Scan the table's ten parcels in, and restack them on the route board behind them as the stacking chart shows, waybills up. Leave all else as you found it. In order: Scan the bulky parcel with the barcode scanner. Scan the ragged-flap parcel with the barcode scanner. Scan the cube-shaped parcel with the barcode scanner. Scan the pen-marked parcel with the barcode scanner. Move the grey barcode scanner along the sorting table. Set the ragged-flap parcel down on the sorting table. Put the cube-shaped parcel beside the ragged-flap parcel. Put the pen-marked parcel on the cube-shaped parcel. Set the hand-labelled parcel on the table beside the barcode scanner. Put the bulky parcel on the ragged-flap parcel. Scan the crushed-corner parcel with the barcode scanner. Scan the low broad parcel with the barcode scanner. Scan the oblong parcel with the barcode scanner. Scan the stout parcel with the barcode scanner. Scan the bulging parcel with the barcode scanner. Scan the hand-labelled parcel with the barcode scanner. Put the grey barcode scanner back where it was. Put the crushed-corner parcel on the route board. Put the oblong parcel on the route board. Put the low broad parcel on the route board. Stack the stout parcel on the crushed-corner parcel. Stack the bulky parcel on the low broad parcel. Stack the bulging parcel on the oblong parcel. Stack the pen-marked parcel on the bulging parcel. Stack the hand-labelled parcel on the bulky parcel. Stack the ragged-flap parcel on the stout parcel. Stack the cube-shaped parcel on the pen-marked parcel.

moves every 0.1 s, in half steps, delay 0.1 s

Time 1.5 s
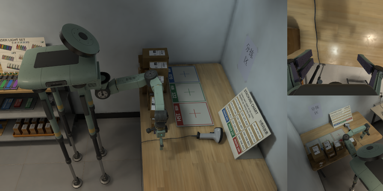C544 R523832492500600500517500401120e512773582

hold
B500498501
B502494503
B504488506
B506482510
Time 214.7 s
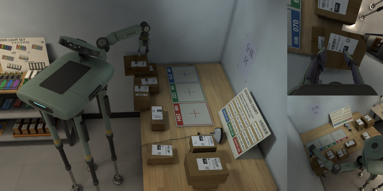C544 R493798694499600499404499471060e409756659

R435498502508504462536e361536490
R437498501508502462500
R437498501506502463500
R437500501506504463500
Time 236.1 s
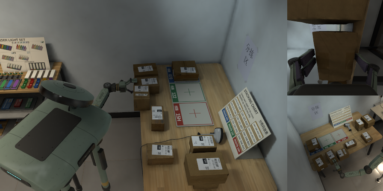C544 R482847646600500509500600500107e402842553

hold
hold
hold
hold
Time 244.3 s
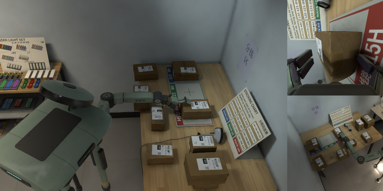C544 R576839575588548504452588498120e433811566

hold
hold
hold
R501502502
R501504502
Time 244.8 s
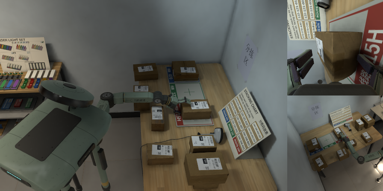C544 R576839575587549503451587498120e433811566

hold
hold
hold
R480486498
R462470497
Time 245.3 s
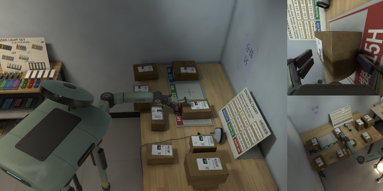C544 R576839574587549503451587498120e431811566

R456442499
R462422499
R473406498
R484398498
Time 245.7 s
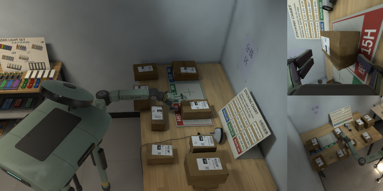C544 R567826574587548504452587498120e423803568

R493392499
R500392500
R502390499
R500392500
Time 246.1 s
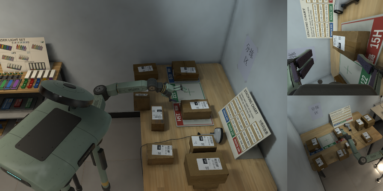C544 R566806574587549504451587498120e424794568

R501394502
R501400502
R500418500
R500440500
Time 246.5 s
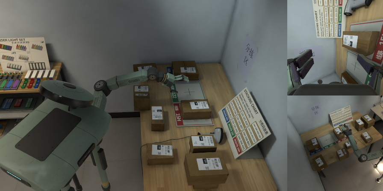C544 R566782574587549503451587498120e427782567

R502468499
hold
hold
hold
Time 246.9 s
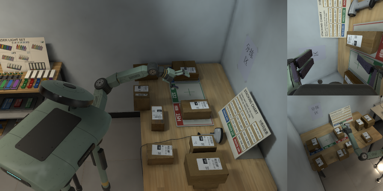C544 R566774574587549503451587498120e429778566

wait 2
B502500503
B505500511
R499500503 B509499522
B514498534
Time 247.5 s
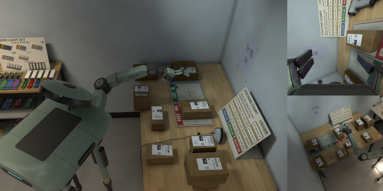C544 R565774577587549505451587497120e427778568

B519498545
B524498555
B526498561
B528498567
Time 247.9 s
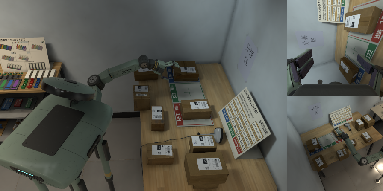C544 R548774604586549516452587491120e413778577

B530498571
B532498575
B532498575
B530498573
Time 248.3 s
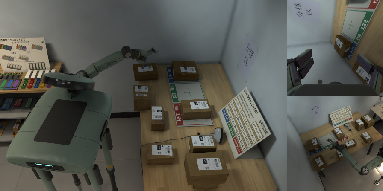C544 R513774645581549534455587481120e387778589

B528498569
B527498564
B524498557
B520498548
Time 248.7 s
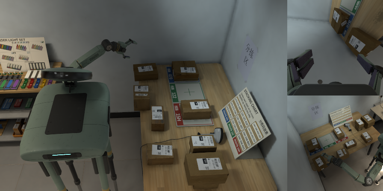C544 R470774676572549550460587472120e359778595

B516498539
B512498528
B507499516
hold
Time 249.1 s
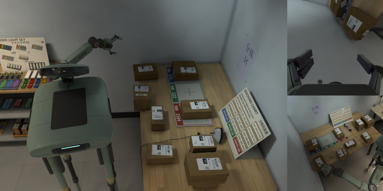C544 R444774690565549558464587467120e343778596

hold
hold
hold
hold
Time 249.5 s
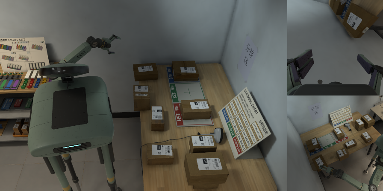C544 R442774690565549559464587467120e342778596

hold
hold
R507524501502506495474
R513550501505512491500
R517576504505516487500
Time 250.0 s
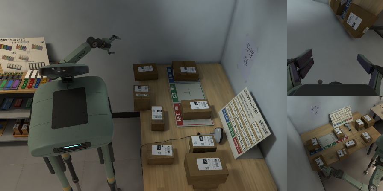C544 R443776690566547558465588468118e342780596

R521590504506520484500
R525596502507524482500
R526600504509524481500
R524598505510522483500
